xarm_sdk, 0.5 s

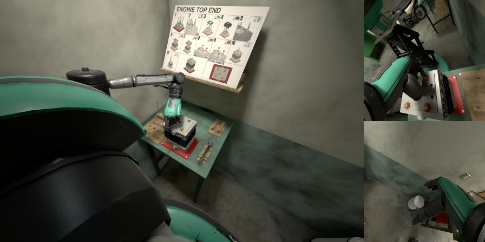R 377 -440 493, 0 0 -100, 100 0 0, 96, tips 15 -12 123, 21 106 124, 4 106 125, -13 107 122, -28 104 102. L 338 393 188, 1 -1 -100, 87 50 0, 2, tips 17 -34 106, 18 -58 107, 7 -45 62, -11 -42 56, -22 -42 51. Base. Head 43 45. Camera 63 55 642, 51 48 -71, 68 -73 -1
right.set_servo_cartesian([377.1, -440.3, 493.1, 180.0, 0.0, 90.0])
right.set_gripper_position(850)
right.move_thumb(14.9, -12.0, 123.1)
right.move_index(21.1, 105.6, 124.2)
right.move_middle(3.9, 106.3, 125.3)
right.move_ring(-12.6, 106.7, 121.6)
right.move_little(-28.2, 104.4, 102.2)
left.set_servo_cartesian([337.6, 393.1, 187.7, 180.0, 0.7, 119.7])
left.set_gripper_position(21)
left.move_thumb(17.2, -33.8, 106.3)
left.move_index(18.4, -57.6, 107.3)
left.move_middle(6.8, -44.7, 62.4)
left.move_ring(-10.5, -42.3, 56.2)
left.move_little(-21.7, -41.6, 51.0)
base.move(0.0, 0.0, 0.0)
head.move(43.0, 44.9)

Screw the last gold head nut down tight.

right.set_servo_cartesian([377.7, -439.9, 493.0, 180.0, 0.0, 90.0])
left.set_servo_cartesian([338.5, 393.8, 186.4, 180.1, 0.8, 119.4])
left.set_gripper_position(43)
left.move_thumb(17.4, -31.9, 106.3)
left.move_index(18.7, -59.7, 107.5)
left.move_middle(6.8, -44.7, 62.3)
left.move_ring(-10.6, -42.4, 56.1)
left.move_little(-21.4, -41.5, 50.9)
base.move(0.0, -0.1, 0.0)
